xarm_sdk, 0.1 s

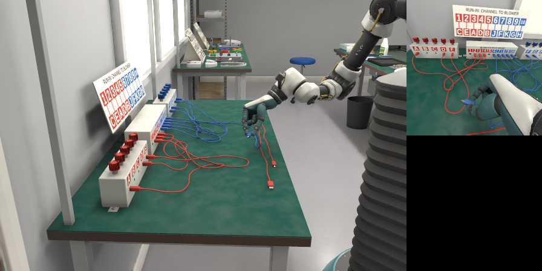R 442 -400 89, 48 21 -85, 40 -91 0, 1, tips 15 35 125, 16 57 126, 7 45 63, -10 43 56, -22 42 51. Base. Camera 1317 366 507, -61 -71 -35, -75 66 -1
arm.set_servo_cartesian([441.9, -400.0, 89.4, 180.0, -31.9, 23.9])
arm.set_gripper_position(8)
arm.move_thumb(15.3, 35.0, 124.7)
arm.move_index(15.8, 56.9, 126.0)
arm.move_middle(6.7, 44.9, 62.8)
arm.move_ring(-9.9, 42.5, 56.0)
arm.move_little(-21.8, 41.6, 50.9)
base.move(0.0, 0.0, 0.0)

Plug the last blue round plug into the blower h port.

arm.set_servo_cartesian([427.2, -429.2, 93.1, 179.8, -31.9, 14.4])
arm.set_gripper_position(2)
arm.move_thumb(17.0, 46.9, 120.8)
arm.move_index(17.9, 44.8, 121.9)
arm.move_middle(6.6, 44.6, 62.8)
arm.move_ring(-10.3, 42.2, 55.9)
arm.move_little(-21.5, 42.0, 51.1)
